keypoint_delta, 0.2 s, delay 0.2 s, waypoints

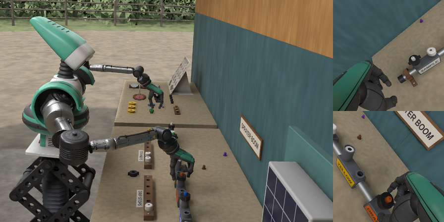R 89 684 1434, 0 100 1, 89 0 45, 31, tips 15 15 124, 15 80 125, 6 43 75, -10 41 66, -21 39 59. L -33 606 2160, 0 100 1, -100 0 -6, 12, tips 15 -28 125, 15 -66 126, 7 -44 74, -10 -40 66, -22 -39 60. Base. Camera 1632, 1 28 96, 100 -4 0

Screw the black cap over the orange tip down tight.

R499500501511500505493500496t500504500i500494500m500500499r500500499l500500501 L500500500495500500504499500t500501500i500500500m500500500r500499500l500500500 B500500500
